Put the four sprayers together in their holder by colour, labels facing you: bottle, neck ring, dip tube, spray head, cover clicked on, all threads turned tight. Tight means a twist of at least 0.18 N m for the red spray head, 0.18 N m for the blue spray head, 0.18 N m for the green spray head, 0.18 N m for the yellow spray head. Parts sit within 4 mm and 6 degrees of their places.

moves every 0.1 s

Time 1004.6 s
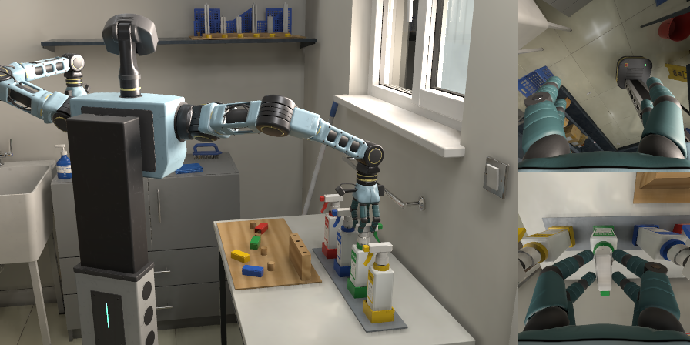C516 R577651634500600500482500598025t518478630i519520630m481521631r481480630e511565612 L327599770500600500595500470112t519566631i519434631m481434631r481566631e285555707

Rt500499500i500504500m500503500r500497500
Rt500499500m500503500
R500495500500498500500t500498501r500497501
R500489499500494500500i500502500
R500483499500486500500
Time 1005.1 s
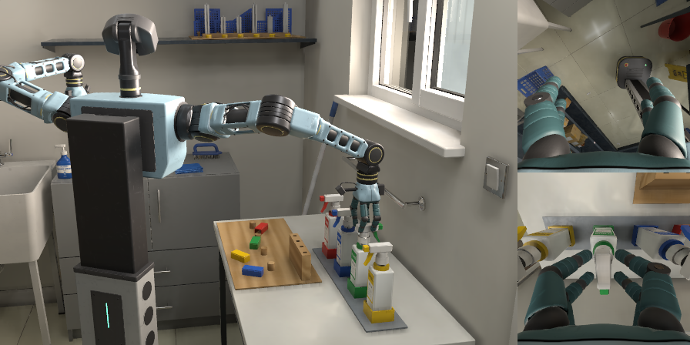C516 R577650634500600500480500598030t518477631i519523631m481523631r481477631e510565612 L327599770500600500595500470112t519566631i519434631m481434631r481566631e285555707

R499482499500475500500
R499485500500460499500
R499491500500445499500e496505494
R499496500500435500500e497507495
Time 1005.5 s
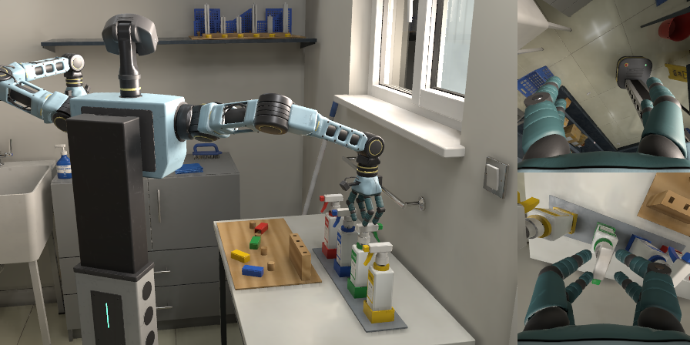C516 R577645634500600500443500582031t518476631i519524631m481524631r481476631e509564611 L327599770500600500595500470112t519566631i519434631m481434631r481566631e285555707

R499499499500430500500e498509495
R500500499500428500500
R500500500500428500500
R499500500500428500500e499508497
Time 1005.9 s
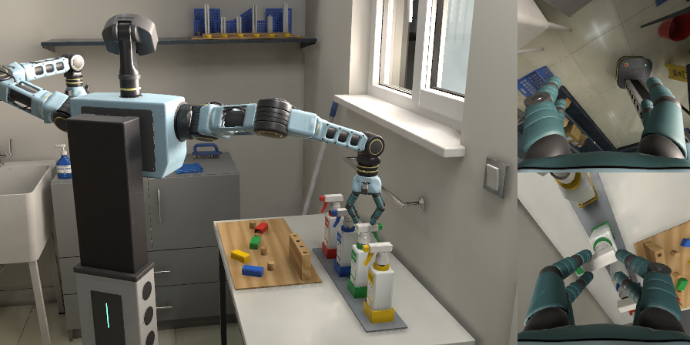C516 R577645634500600500401500513031t518476631i519524631m481524631r481476631e509566609 L327599770500600500595500470112t519566631i519434631m481434631r481566631e285555707

R499499500500428500500
R499499500500428500500
R499499499500428500500
R499500499501428500500e498506497
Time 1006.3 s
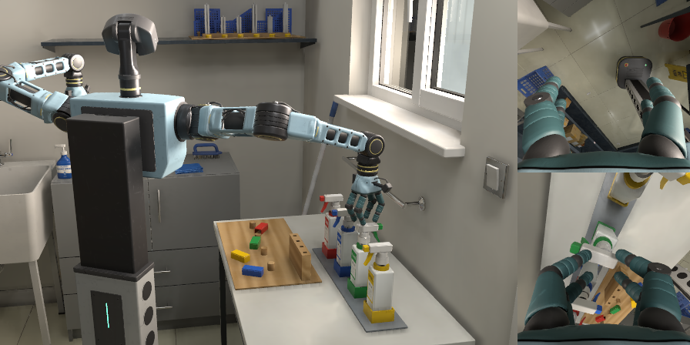C516 R577645634500600500424499435031t518476631i519524631m481524631r481476631e508568609 L327599770500600500595500470112t519566631i519434631m481434631r481566631e285555707

R499500500501427500500
R500502500501433500500
R500507500500443499500e500506499
R499512499500457499500t500505500i500496500m500496500r500505500e501509499
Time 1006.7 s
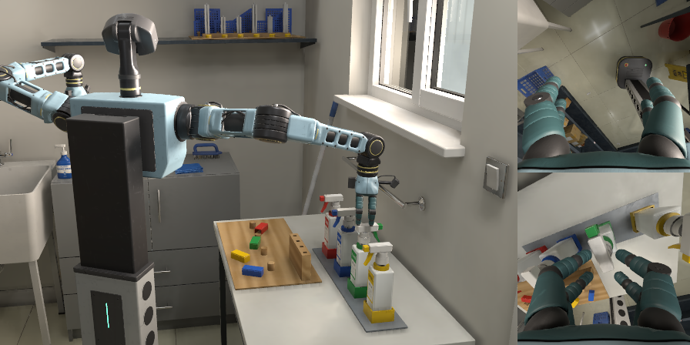C516 R577646634500600500493500400031t518476631i519524631m481524631r481476631e508570608 L327599770500600500595500470112t519566631i519434631m481434631r481566631e285555707

R499516500500471500500e502508501
R499515500500483500500m500496500r500505500
Rt500505500i500496500m500496500r500505500
R499504500500504500500i500496500m500496500r500505500
